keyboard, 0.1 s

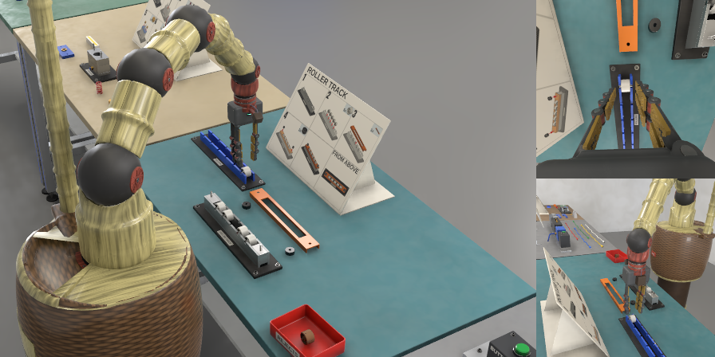R -63 1285 2100, 0 100 -1, -87 0 -50, 40. Camera 1372, 0 55 84, 100 0 0

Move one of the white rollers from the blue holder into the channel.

> f6 x6
